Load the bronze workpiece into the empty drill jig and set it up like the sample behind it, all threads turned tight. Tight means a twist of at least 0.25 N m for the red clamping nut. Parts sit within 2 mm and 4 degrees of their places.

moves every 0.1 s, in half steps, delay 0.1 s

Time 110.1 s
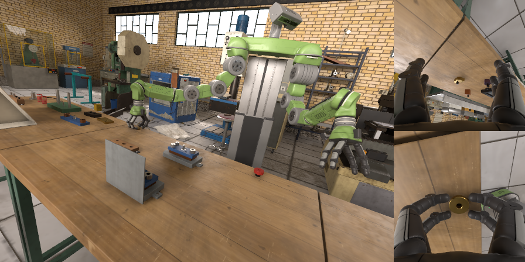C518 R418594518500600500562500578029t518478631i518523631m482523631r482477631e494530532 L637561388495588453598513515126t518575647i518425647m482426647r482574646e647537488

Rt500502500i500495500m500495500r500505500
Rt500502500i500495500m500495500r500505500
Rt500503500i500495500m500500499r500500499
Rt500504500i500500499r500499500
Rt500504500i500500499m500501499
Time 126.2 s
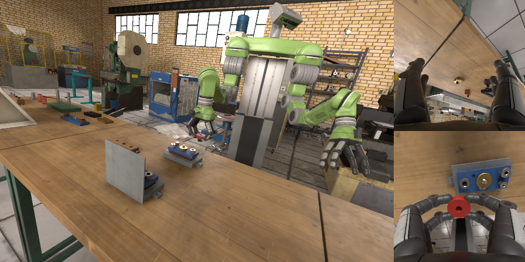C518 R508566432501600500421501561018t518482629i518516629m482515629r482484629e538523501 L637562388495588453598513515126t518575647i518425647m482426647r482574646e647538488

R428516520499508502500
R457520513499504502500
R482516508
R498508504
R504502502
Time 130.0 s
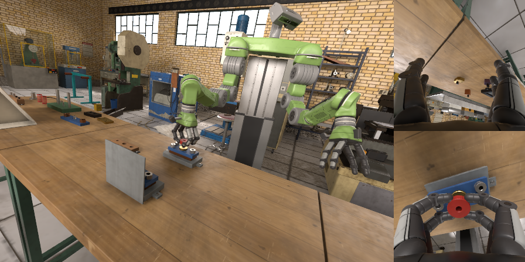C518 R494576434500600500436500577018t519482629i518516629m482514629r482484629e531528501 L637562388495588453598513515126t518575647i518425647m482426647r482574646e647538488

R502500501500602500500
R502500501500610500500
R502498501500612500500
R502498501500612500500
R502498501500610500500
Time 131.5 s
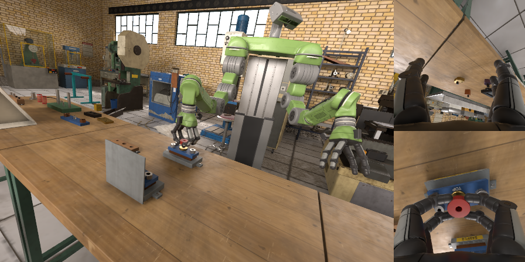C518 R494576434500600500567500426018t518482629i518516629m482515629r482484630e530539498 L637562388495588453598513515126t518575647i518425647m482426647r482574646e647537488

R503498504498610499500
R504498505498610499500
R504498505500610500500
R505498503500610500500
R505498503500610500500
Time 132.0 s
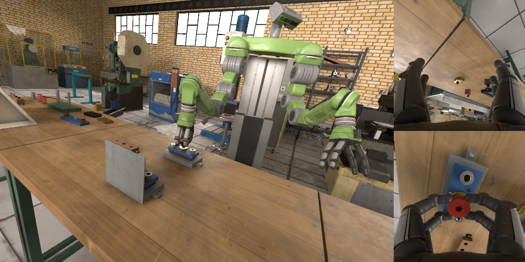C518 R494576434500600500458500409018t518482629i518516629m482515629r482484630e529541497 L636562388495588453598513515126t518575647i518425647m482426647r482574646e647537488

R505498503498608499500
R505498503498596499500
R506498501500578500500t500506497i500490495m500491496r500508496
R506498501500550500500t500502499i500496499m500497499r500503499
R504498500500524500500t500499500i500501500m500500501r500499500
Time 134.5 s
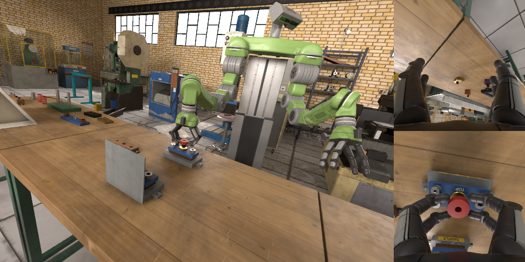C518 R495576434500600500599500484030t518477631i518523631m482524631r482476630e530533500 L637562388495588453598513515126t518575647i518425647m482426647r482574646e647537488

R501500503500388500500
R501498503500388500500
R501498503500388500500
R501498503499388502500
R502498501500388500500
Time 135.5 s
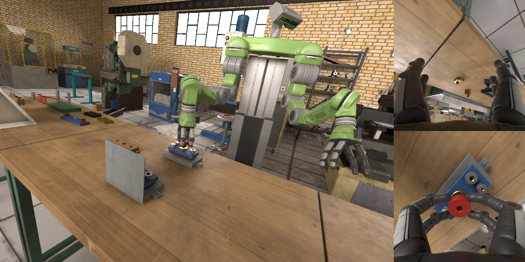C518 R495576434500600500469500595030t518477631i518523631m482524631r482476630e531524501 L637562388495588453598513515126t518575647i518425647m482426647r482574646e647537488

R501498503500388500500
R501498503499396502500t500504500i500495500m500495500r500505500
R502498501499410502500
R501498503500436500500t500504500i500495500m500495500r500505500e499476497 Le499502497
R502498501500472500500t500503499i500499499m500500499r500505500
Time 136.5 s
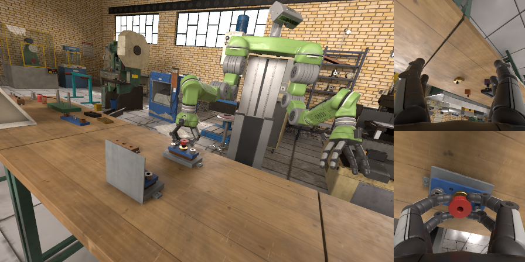C518 R494576434500600500404500527019t518482629i518517630m482517630r482484630e532518502 L637562388495588453598513515126t518575647i518425647m482426647r482574646e647538488

R502498501500572500500
R504496502499594502500t500507497i500487493
R504496502499606502500m500487494
R502496501500610500500
R502496501500610500500
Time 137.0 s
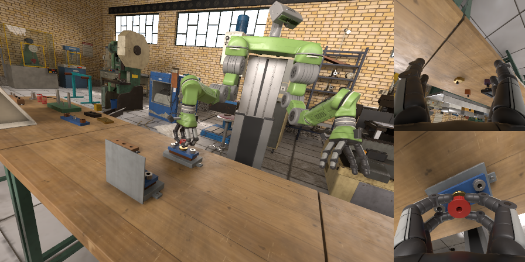C518 R494576434500600500450500587017t519483629i518516630m482516629r482484629e532521502 L637562388495588453598513515126t518575647i518425647m482426647r482574646e647538488

R502498501500610500500
R502498501500608500500
R502496501500608500500
R502498501500610500500
R502498501500610500500
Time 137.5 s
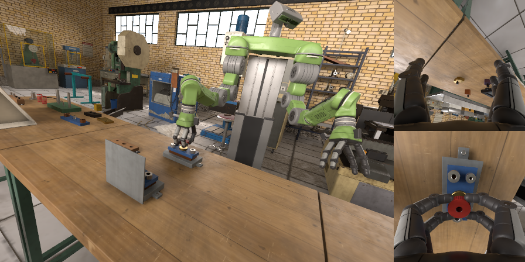C518 R495577434500600500550500587017t519483629i518516630m482516629r482484629e531527501 L637562388495588453598513515126t518575647i518425647m482426647r482574646e647538488

R502496501500610500500
R502496501500610500500
R502498501500610500500
R503498504500608500500
R503496504500608500500
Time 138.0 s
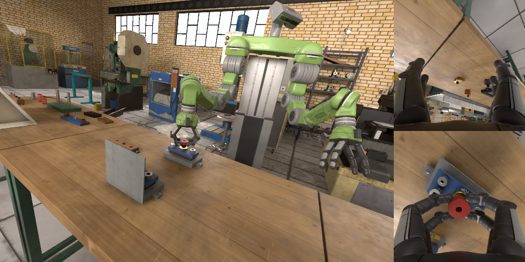C518 R494577434500600500600500500017t519483629i518516630m482516629r482484629e531532500 L637562388495588453598513515126t518575647i518425647m482426647r482574646e647538488

R504498502500608500500
R504498502500610500500
R503496504500610500500
R503498504500610500500
R504498502500608500500
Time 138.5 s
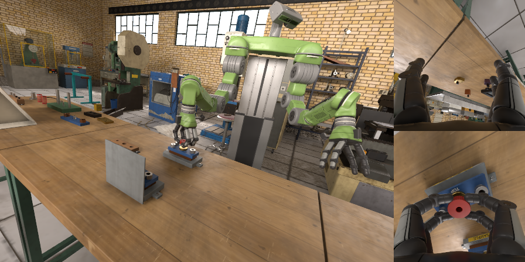C518 R494577434500600500550500413017t519483629i518516630m482516629r482484629e530536499 L636562388496588453598513515126t518575647i518425647m482426647r482574646e647538488

R504498502500608500500
R504498502498608499500
R504498502500608500500
R504496502500610500500
R504496502499602502500
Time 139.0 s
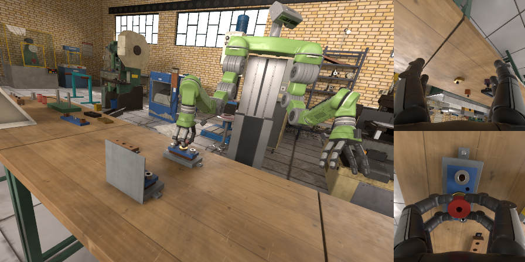C518 R494577434500600500450500413017t519483629i518516630m482516630r482484629e529540498 L636561388495588453598513515126t518575647i518425647m482426647r482574646e647538488

R504498502500586500500
R504496502500564500500t500504498i500493497m500493497r500507497
R504496502500536500500t500500501i500499500m500499500r500501500
R504498502500516500500t500499500i500501500m500501500r500499500
R504498502t500498500i500501500m500501500r500499500
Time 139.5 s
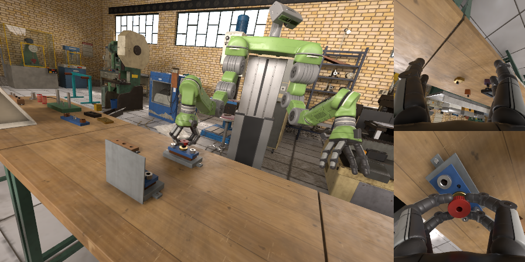C518 R494577434500600500409500459020t519482630i518518630m482517630r482483630e529542497 L637561388495588453598513515126t518575647i518425647m482426647r482574646e647538488

Rt500498499i500501499m500501499r500498499
Rt500497499i500502499m500502499r500498499
Rt500492502i500509500m500509500r500491500
R504498502499494502500t500492502i500512500m500512500r500488500
R501498503499470502500i500509501r500490501
R501498503500442500500t500502500i500498501m500499501r500501501
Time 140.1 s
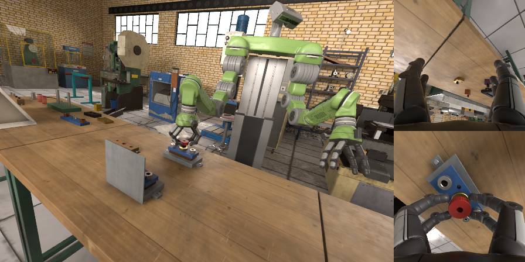C518 R495577434500600500410500457035t519474631i518525630m482525630r482475630e529542497 L637562388495588453598513515126t518575647i518425647m482426647r482574646e647538488

R501498503500416500500i500495500m500495500
R501498503500398500500m500494500r500505500
R501498503500392500500m500497500r500503500
R499498502500390500500t500501500
R501498503500390500500
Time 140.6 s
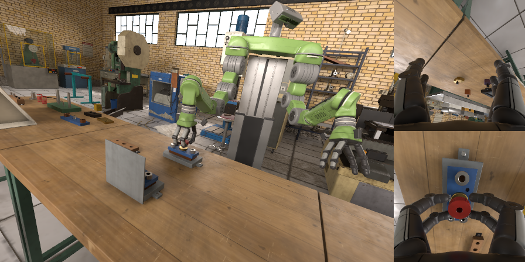C518 R495577434500600500469500405032t519476631i518524630m482524630r482476631e530540498 L637562388495588453598513515126t518575647i518425647m482426647r482574646e647538488

R501498503500390500500
R501498503500390500500
R501498503500390500500
R501498503500390500500
R502498501499392502500
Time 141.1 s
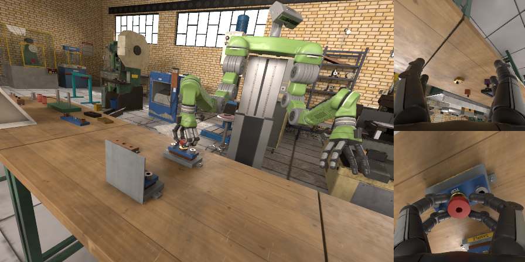C518 R495577434500600500568500427031t519477631i518524630m482524631r482477631e530536499 L637562388495588453598513515126t518575647i518425647m482426647r482574646e647538488

R502498501499392502500
R501498503500390500500
R501498503500390500500
R501498503500390500500
R501498503500390500500
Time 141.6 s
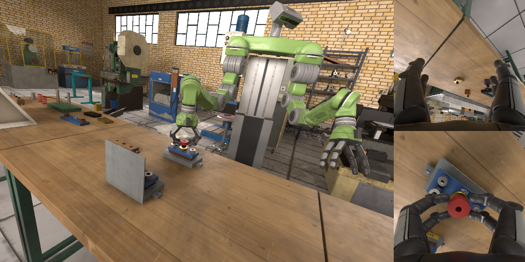C518 R495577434500600500595500532031t519477631i518524630m482524631r482477631e531532500 L637562388495588453598513515126t518575647i518425647m482426647r482574646e647538488

R501498503499390502500
R502498501499390502500
R502498501500390500500
R499498502500390500500
R501498503500390500500
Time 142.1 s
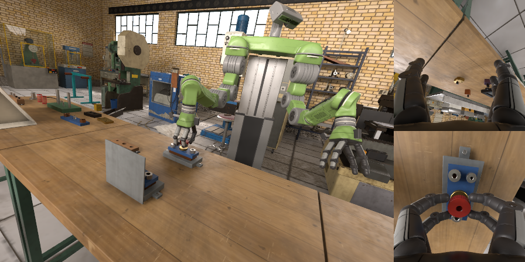C518 R495577434500600500528500596031t519477631i518524630m482524631r482477631e531528501 L637562388495588453598513515126t518575647i518425647m482426647r482574646e647538488

R501498503500390500500
R501498503500392500500
R501498503499390502500
R502498501498392499500t500502500i500497500m500497500r500503500
R501498503500406500500t500504500i500495500m500495500r500505500
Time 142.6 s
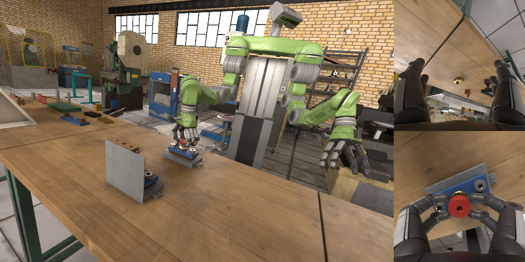C518 R495577434500600500423500564031t519477631i518524630m482524631r482477631e531522502 L637562388495588453598513515126t518575647i518425647m482426647r482574646e647538488

R499498502500424500500m500495500r500505500
R502500501500456500500t500503500i500495500m500495500r500505500
R502498501500486500500t500503500i500501500m500501500r500505500
Ri500501500m500501500r500500499e502474501
Rt500500499i500496498m500496498r500503498e502478501
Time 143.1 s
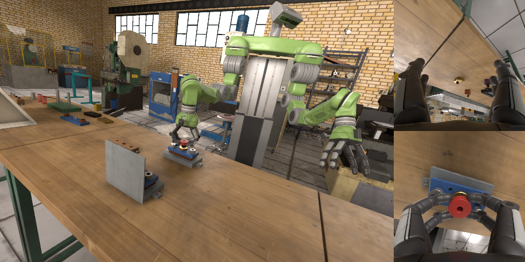C518 R495577434500600500403500523023t519482631i518521631m482520631r482482631e532520502 L637561388495588453598513515126t518575647i518425647m482426647r482574646e647538488

Rt500503497i500488495m500489495r500508495
Rt500507495i500483492m500483492r500514493
R501498503500504500500t500508496i500484492m500483492r500515493
R502496501500530500500m500485493
R504496502499558502500m500487493
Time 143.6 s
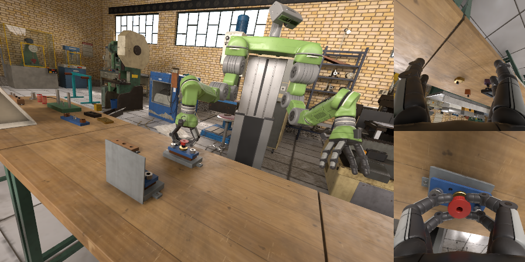C518 R494577434500600500403500524018t519482629i518517629m482516630r482484629e532519502 L636561388496588453598513515126t518575647i518425647m482426647r482574646e647538488

R504496502499584502500
R502496501500602500500e497510496
R502496501500610500500
R502496501499610502500
R502496501499610502500
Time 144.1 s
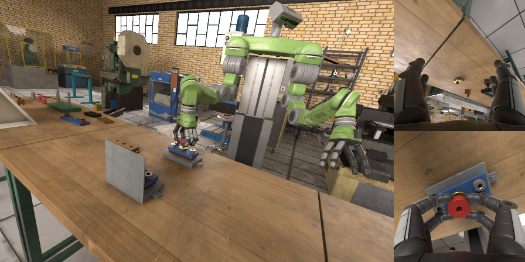C518 R495577434500600500450500587018t519483630i518517630m482516630r482485629e531522502 L637562388495588453598513515126t518575647i518425647m482426647r482574646e647538488

R502496501500608500500
R502496501500610500500
R502496501500610500500
R502496501500610500500
R502496501500608500500
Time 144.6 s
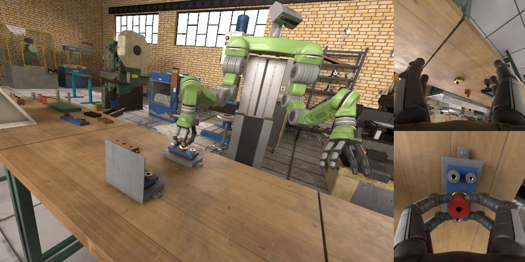C518 R495577434500600500551500586018t519483630i518517630m482516630r482485629e531528501 L637562388495588453598513515126t518575647i518425647m482426647r482574646e647538488

R504496502500608500500
R503496504500610500500
R503498504500610500500
R503496504500610500500
R503496504500610500500e497506494
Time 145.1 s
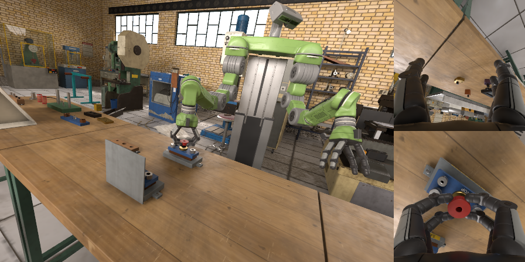C518 R494577434500600500600500499018t519483630i518517630m482516630r482484630e531533500 L637562388496588453598513515126t518575647i518425647m482426647r482574646e647538488

R504498502500610500500
R504496502498608499500
R504496502498608499500
R504498502500610500500
R504496502500610500500
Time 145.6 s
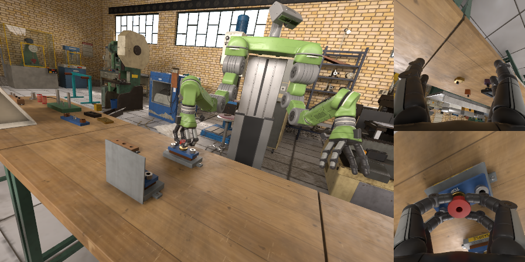C518 R494577434500600500550500413018t519483630i518517630m482516630r482484630e530536499 L636561388496588453598513515126t518575647i518425647m482426647r482574646e647538488

R504496502498610499500
R504496502498608499500
R504496502500608500500e497504496
R504496502500606500500e498496499
R504496502499596502500
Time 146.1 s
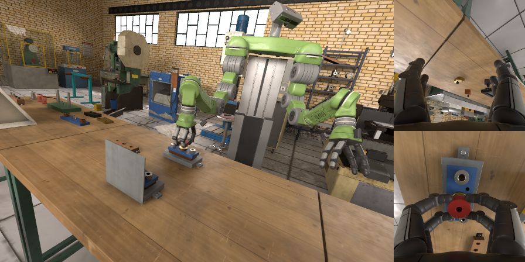C518 R494577434500600500450500414018t519483630i518517630m482516630r482484630e529539498 L636561388496588453598513515126t518575647i518425647m482426647r482574646e647538488

R504496502499578502500t500506496i500490495m500490495r500510495
R504496502500550500500t500502499i500496499m500496499r500504499
R504496500498524499500t500499500i500501500m500501500r500499500
R504498500500508500500t500498500r500499500
R504498502500502500500i500501499m500501499r500499499
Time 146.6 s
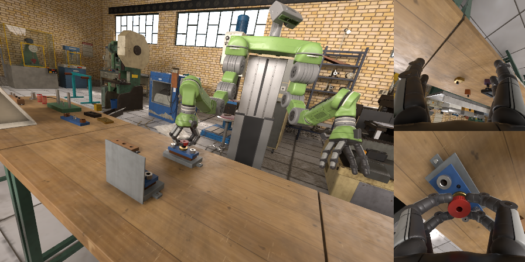C518 R494577434500600500409500459020t519482630i518518630m482518631r482483630e529540498 L637561388495588453598513515126t518575647i518425647m482426647r482574646e647537488

Rt500498500i500501499m500501499r500498500
Rt500495500i500505499m500505499r500494500
Rt500491502i500510500m500511500r500488500
R502498501500480500500i500510500m500511500r500487500
R501498503500452500500t499499500i500502500m500503500r500497500
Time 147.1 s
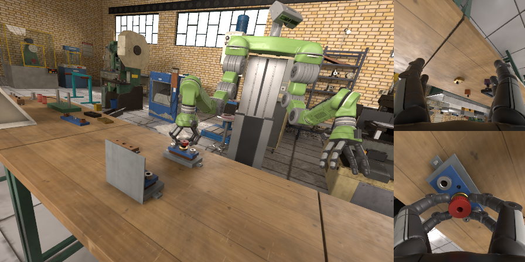C518 R495577434500600500409500460032t519476630i518524630m482523630r482477630e529540498 L637562388495588453598513515126t518575647i518425647m482426647r482574646e647537488

R501500503500422500500t499504499i500496500m500496500r500504500
R501500503499402502500
R501498503499392502500t500502500
R501498503500388500500
R501498503500386500500
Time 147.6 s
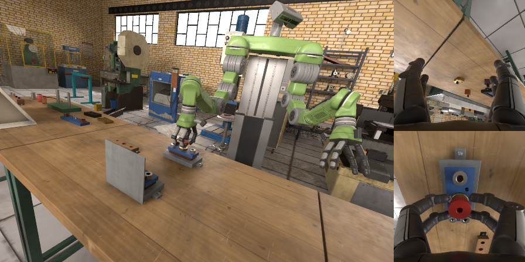C518 R495577434500600500461499408032t518476630i518524630m482524630r482476630e530538499 L637562388495588453598513515126t518575647i518425647m482426647r482574646e647537488

R501498503500388500500i500500501
R501498503500388500500
R502498501500386500500
R500498500500388500500
R501498503500388500500
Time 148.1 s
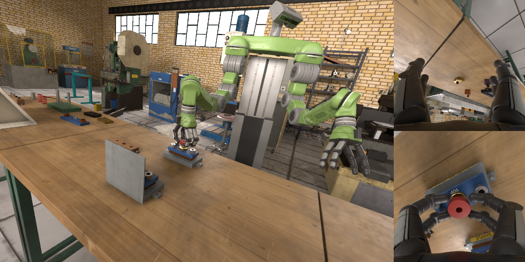C518 R495577434500600500563500423031t518476631i518524631m482524630r482476630e530534500 L637562388495588453598513515126t518575647i518425647m482426647r482574646e647537488

R501498503499388502500
R501498503499388502500
R501498503500388500500
R501498503500388500500
R502498501500386500500
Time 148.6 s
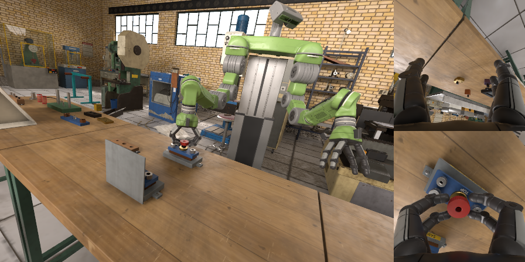C518 R495577434500600500598500519031t518476631i518524631m482524630r482476630e531530501 L637562388495588453598513515126t518575647i518425647m482426647r482574646e647537488

R502498501499386502500
R501498503499388502500
R501498503500388500500
R501498503500388500500
R501498503500388500500
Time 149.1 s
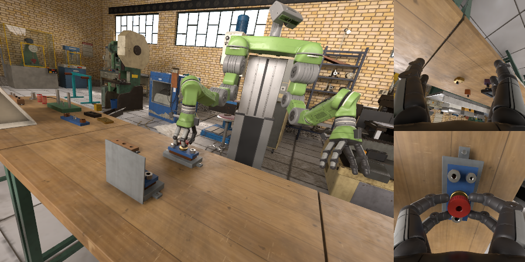C518 R495577434500600500519500598031t518476631i518524631m482524630r482476630e531525502 L637562388495588453598513515126t518575647i518425647m482426647r482574646e647537488

R501500503500388500500
R500498500499388502500
R502498501499388502500
R501498503500388500500i500499500
R501498503500398500500t500505500i500495500m500496501r500505501
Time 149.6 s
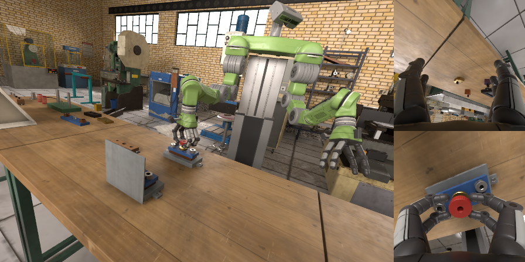C518 R495577434499600500430500571031t518476631i518524631m482524630r482476630e532521502 L637562388495588453598513515126t518575647i518425647m482426647r482574646e647537488

R501498503500412500500
R501500503500440500500i500495500m500495500r500505500
R501498503500476500500t500502500i500499500m500499500r500506500
Rt500502500m500501500r500506500
R502498501500500500500t500500499i500495498m500496498r500504498
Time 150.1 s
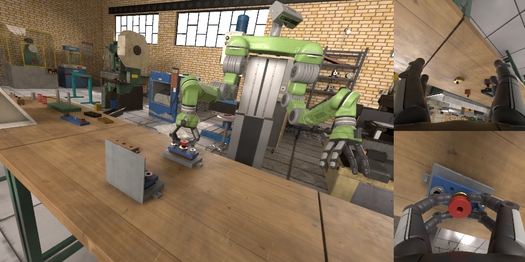C518 R495577434500600500401500512023t518481631i518520631m482520631r482482631e532518502 L637562388495588453598513515126t518575647i518425647m482426647r482574646e647537488

Rt500503497i500488495m500489495r500508495
Rt500505496i500485492m500485493r500511493
R501498503500518500500t500504497i500489494m500489495r500510494
R504496502500548500500t500505498i500490495m500490495r500511494
R504496502500576500500t500505498i500489495m500489495r500512494
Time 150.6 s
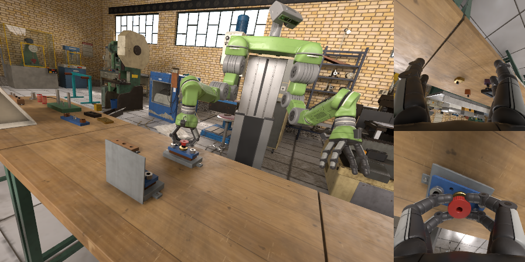C518 R494577434500600500402500522018t518482629i518517630m482517630r482484630e532519502 L636562388496588453598513515126t518575647i518425647m482426647r482574646e647537488

R504496502500598500500t500506497i500488494m500488494
R504496502500610500500i500487493m500487493r500513492
R502496501499612502500r500513493
R502496501499612502500
R504496502500612500500t500506497
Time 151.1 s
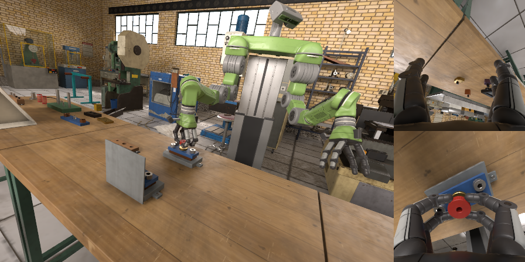C518 R494577434500600500462500593018t518483629i518517630m482517629r482484629e531524502 L637562388495588453598513515126t518575647i518425647m482426647r482574646e647537488

R502496501500612500500
R502496501500612500500
R502496501499612502500
R502496501500612500500
R504496502500612500500
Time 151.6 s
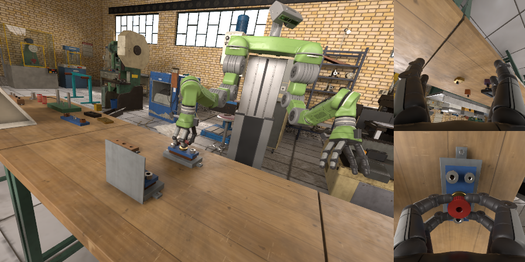C518 R494577434500600500555500584018t518482629i518517630m482517629r482484629e531528501 L637562388495588453598513515126t518575647i518425647m482426647r482574646e647537488

R502496501500612500500
R502496501500610500500
R504496502500610500500
R504496502500612500500
R503496504500612500500
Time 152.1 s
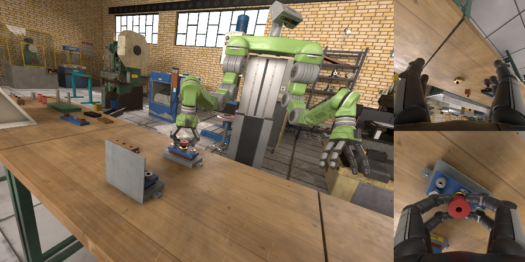C518 R494577434500600500600500493018t518482629i518516629m482516629r482484630e531533500 L637562388495588453598513515126t518575647i518425647m482426647r482574646e647537488

R503496504500610500500
R504496502500612500500
R504496502500612500500
R504496502498610499500
R504496502498610499500
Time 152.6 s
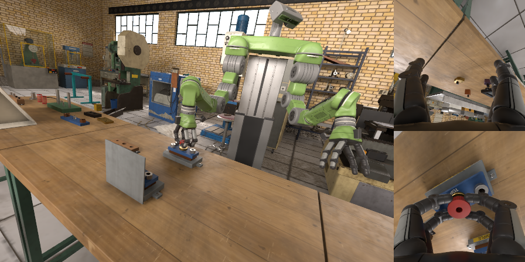C518 R494577434500600500541500409017t518482629i518516629m482516629r482484630e530537499 L637562388496588453598513515126t518575647i518425647m482426647r482574646e647537488

R504496502500612500500
R504496502500612500500
R504496502500612500500
R504496502500602500500
R504496502499588502500i500489494m500489494r500512494
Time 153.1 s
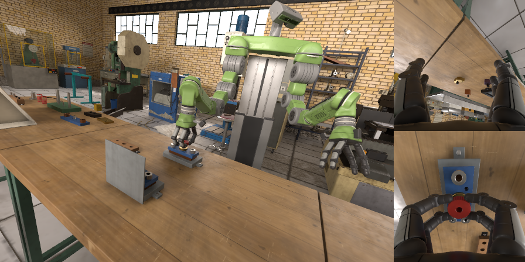C518 R494578434500600500441500420017t518482629i518516629m482516629r482484630e529541498 L636561388495588453598513515126t518575647i518425647m482426647r482574646e647537488

R504496502499562502500t500503498i500494497m500494497r500506497
R504496502500534500500t500499500i500499500m500499500r500501500
R504496502500514500500i500501500m500501500r500499500
Rt500498500i500501500m500501500r500499500
Rt500498499i500501499m500502499r500498499
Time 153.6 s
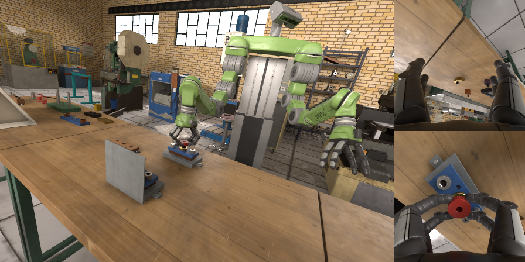C518 R494577434500600500409500458020t518481629i518518630m482518630r482483630e529542498 L637561388495588453598513515126t518575647i518425647m482426647r482574646e647537488

Rt500496500i500502499m500502499r500497499
Rt500492501i500510500m500509500r500490500
R501498503500492500500i500512500m500511500r500488500
R501498503500468500500i500508501m500509501r500491501
R501498503500438500500t500503500i500498500m500498500r500502500
